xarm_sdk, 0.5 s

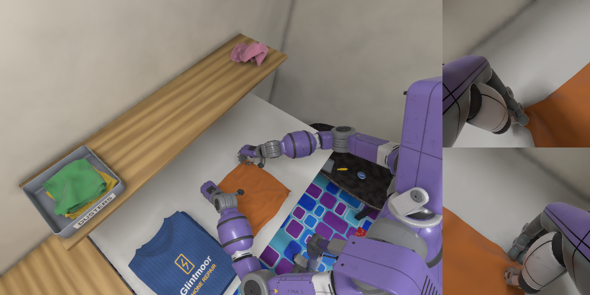R 600 -86 794, 2 6 -100, 100 3 3, 13, tips 16 35 123, 21 63 125, 4 64 124, -12 60 122. L 608 157 812, 9 -7 -99, -98 18 -10, 0, tips 11 -52 120, 20 -41 122, 2 -55 129, -12 -47 121. Base. Camera 305 451 1826, 36 -42 -83, -76 -65 0
right.set_servo_cartesian([599.7, -86.4, 793.8, 178.5, -3.4, 91.8])
right.set_gripper_position(114)
right.move_thumb(15.7, 35.4, 122.8)
right.move_index(21.1, 63.1, 125.0)
right.move_middle(4.3, 63.5, 124.4)
right.move_ring(-12.3, 60.0, 121.8)
left.set_servo_cartesian([607.6, 157.1, 811.8, -174.4, -2.8, -100.7])
left.set_gripper_position(0)
left.move_thumb(11.2, -52.0, 120.4)
left.move_index(20.2, -41.3, 122.2)
left.move_middle(1.6, -54.9, 129.1)
left.move_ring(-12.3, -46.8, 121.2)
base.move(0.0, 0.0, 0.0)

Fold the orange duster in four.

right.set_servo_cartesian([596.5, -87.2, 789.9, 178.9, -3.3, 91.7])
right.set_gripper_position(0)
right.move_thumb(20.2, 70.6, 104.2)
right.move_index(19.6, 39.4, 115.4)
right.move_middle(4.3, 50.1, 119.6)
right.move_ring(-12.3, 57.6, 121.7)
left.set_servo_cartesian([607.8, 157.1, 811.8, -174.4, -2.8, -100.6])
left.move_thumb(20.8, -82.9, 99.2)
left.move_index(17.6, -23.6, 111.0)
left.move_middle(5.4, -33.5, 117.0)
left.move_ring(-12.3, -47.2, 121.2)
base.move(0.1, -0.1, 0.0)
